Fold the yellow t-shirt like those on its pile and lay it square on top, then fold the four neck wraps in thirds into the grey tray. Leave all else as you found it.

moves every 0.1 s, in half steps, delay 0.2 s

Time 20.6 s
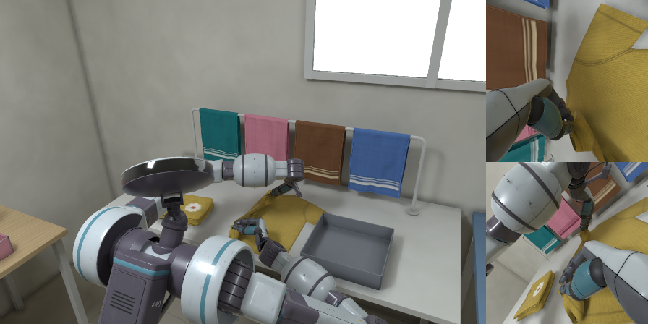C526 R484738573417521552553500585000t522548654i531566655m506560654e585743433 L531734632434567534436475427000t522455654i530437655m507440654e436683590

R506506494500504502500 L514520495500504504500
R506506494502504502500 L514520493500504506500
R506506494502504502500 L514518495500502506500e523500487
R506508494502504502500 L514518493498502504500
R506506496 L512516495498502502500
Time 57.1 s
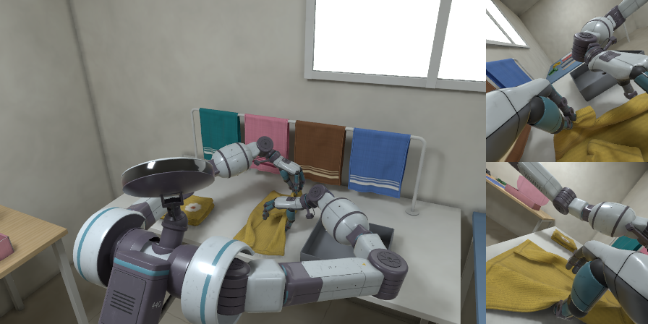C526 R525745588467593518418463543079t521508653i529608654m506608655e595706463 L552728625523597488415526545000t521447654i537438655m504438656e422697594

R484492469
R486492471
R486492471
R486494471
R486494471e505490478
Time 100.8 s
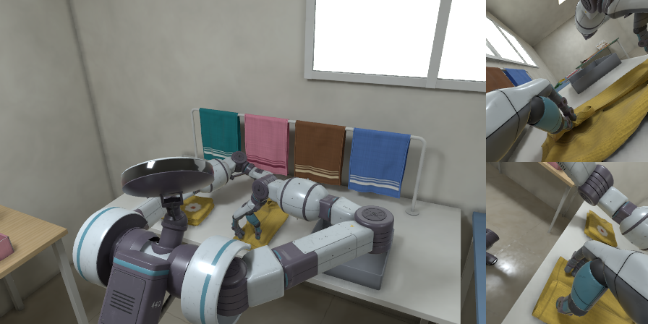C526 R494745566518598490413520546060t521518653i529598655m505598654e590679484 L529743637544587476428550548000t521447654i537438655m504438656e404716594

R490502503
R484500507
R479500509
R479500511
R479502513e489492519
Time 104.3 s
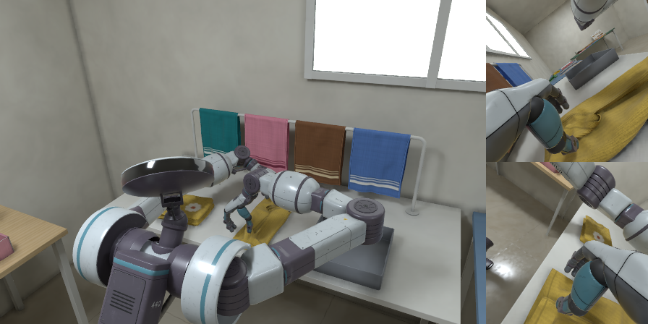C526 R486739570515598492413517546060t521518653i529598655m505598654e586677491 L528740637533593483422537550068t521486654i530398654m506398655e405709596

L504478496509498519500e508458506
L504484494509498519500e508462504
L502490496509498519500e512466503
L504492494509498519500e516466501
L506498492509496519500
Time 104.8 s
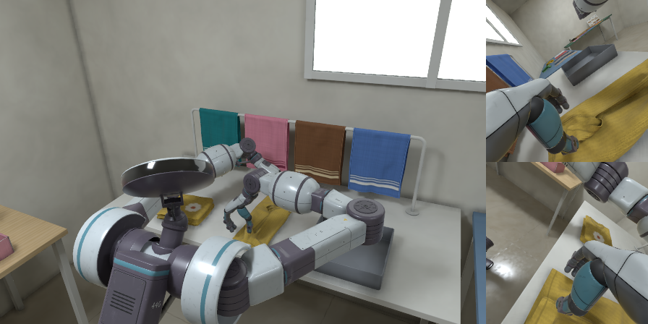C526 R486739570515598492413517546060t521518653i529598655m505598654e586677491 L529736637517598491416519551068t521486654i530398654m506398655e407699597

L511498489509496517500
L513500487511498517500
L515498485511498519500
L515500483509496519500
L517500481509496517500
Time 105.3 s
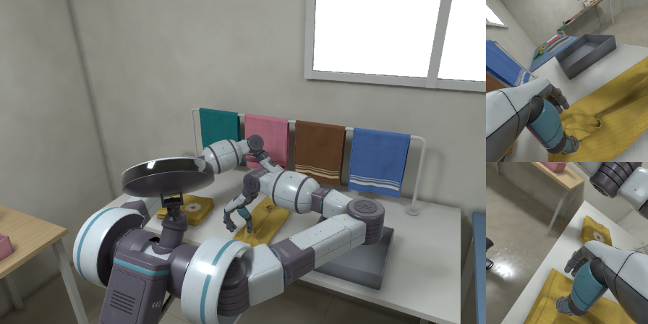C526 R486739570515598492413517546060t521518653i529598655m505598654e586677491 L530735635503600499413503550068t521486654i530398654m506398655e412692597

L517500483509498517500
L515500485507498514500
L513498487505498510500
L507500490504498506500
L504500496502500504500
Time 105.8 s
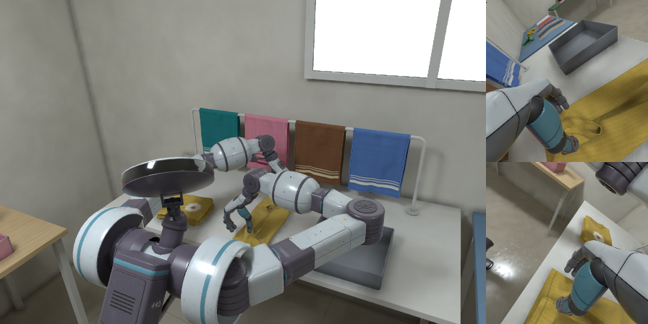C526 R486739570515598492413517546060t521518653i529598655m505598654e586677491 L534735630485599508413483547068t521486654i530398654m506398655e420686596

hold
hold
hold
R508502496502500504500
R517504491504500506500e516506471
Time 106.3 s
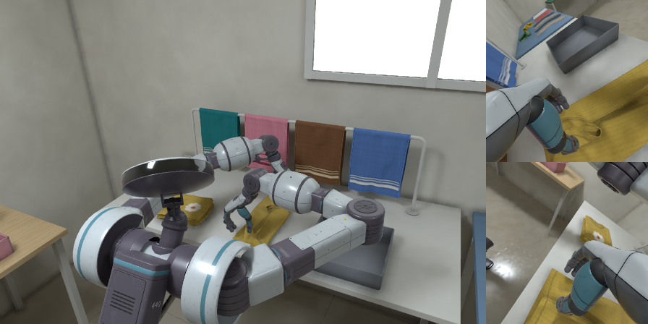C526 R486739570515598492413517546060t521518653i529598655m505598654e586677491 L534735629481598509414479546068t521486654i530398654m506398655e422685595

R525506485505500510500e523512457 L500500498e494494500
R527508482505500512500
R527514482507500512500 L500498500
R523518485507500512500
R517522489505500512500
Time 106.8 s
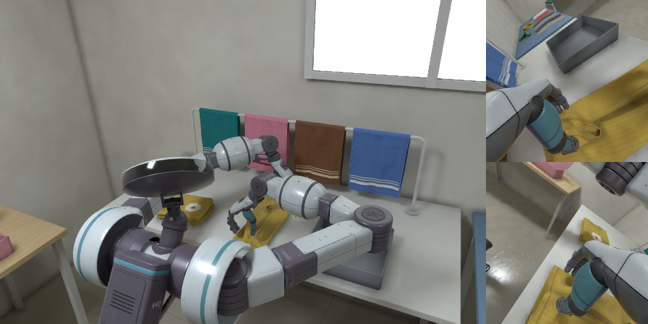C526 R490740568509600495412510547060t521518653i529598655m505598654e591680482 L534735629482598509414479546068t521486654i530398654m506398655e422684595

R512522493504500508500
R508526496502500504500
R504530498
R502528498
R502520498e502502496
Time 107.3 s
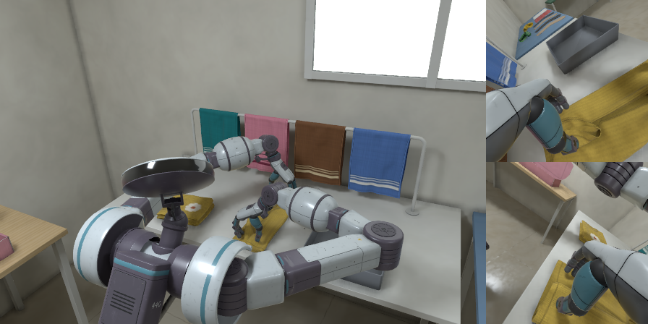C526 R494746565500600500412500547060t521518653i529598655m505598654e595687472 L534735629482598509414479546068t521486654i530398654m506398655e422684595

R500512498
hold
hold
hold
R500504500t500499500i500502499m500501500
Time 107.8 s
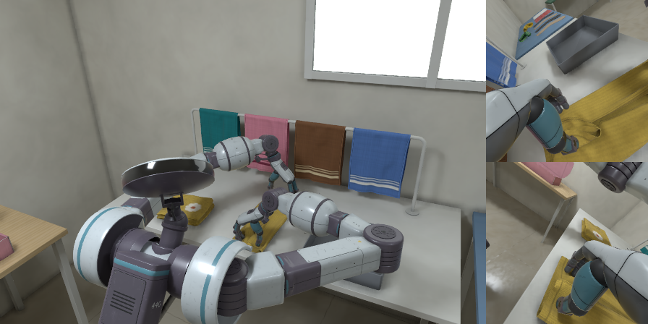C526 R494751565500600500412500547060t521518653i529598655m505598654e595689472 L534735629482598509414479546068t521486654i530398654m506398655e422684595

R500506500t500495500i500505499m500505500
R498504498t500492500i500509500m500509500
R496502496t500488500i500513500m501513500
R494502492t501486500i501514500m501514500
R493502490t501488500i501511500m501512500
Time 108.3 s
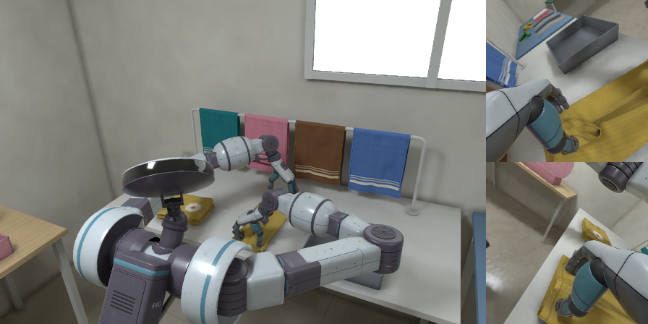C526 R494751565500600500412500547072t521512653i529605655m505604654e595689472 L534735629482598509414479546068t521486654i530398654m506398655e422684595

R491502487t501492500m500508500
R489502485
R489502483t500506501i500498500m500499500
R489502483t500518501i499490501m500494500
R489502485t501527500i499484501m500490500
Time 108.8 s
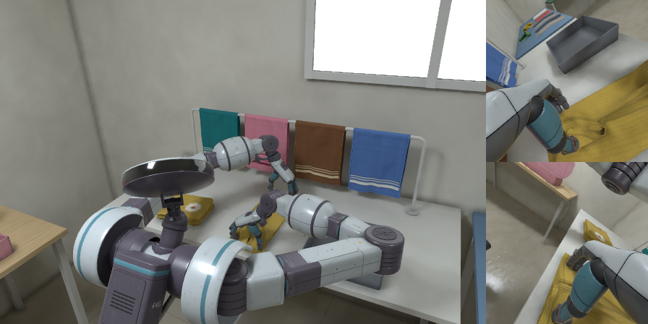C526 R492751561500600500412500547099t522498653i530618655m506618654e595689471 L534735629482598509414479546068t521486654i530398654m506398655e422684595

R489502485t501526499i499484501m500490500
R489502485t501516498i500489499m500491500
R489502485t500506499i500492499m500491500
R491502485i501494499m500491500e502494496
R491502485t499499500m500492500e502494496
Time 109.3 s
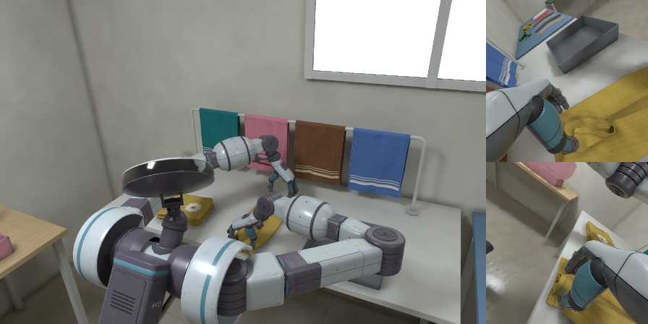C526 R489751557500600500412500547052t523529653i529599655m506604654e595690470 L534735629482598509414479546068t521486654i530398654m506398655e422684595

R491502485i500497500e502496496
R491502487t500499500m500496500
R494502492t500498500i500499500
R494502494
hold
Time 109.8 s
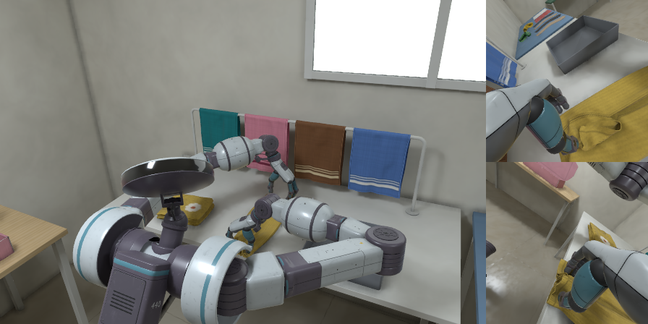C526 R486751554500600500412500547045t522528652i529593654m506594654e596689469 L534735629482598509414479546068t521486654i530398654m506398655e422684595

hold
Rt500499500i500501500
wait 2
R502500498t500499501
R502498498t500493501i500506501m500505501
R504498498t500484501i500514501m500514501
R504498498t500478500i500519500m500519500
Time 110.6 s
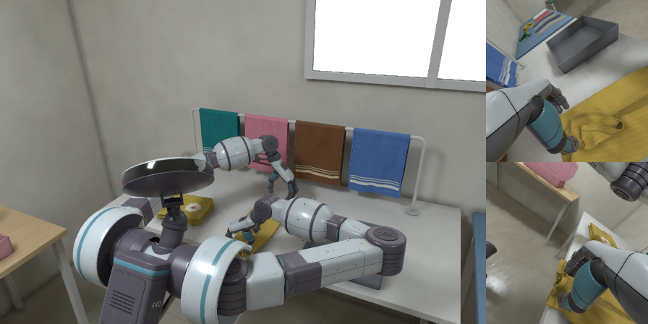C526 R486751553500600500412500547048t521525653i530594654m506594654e596689469 L534735629482598509414479546068t521486654i530398654m506398655e422684595

R502498500i500516499m500516500
Ri500508499m500512499
Rm500504500
Rm501500500
Rt500499500i500499500m500498500
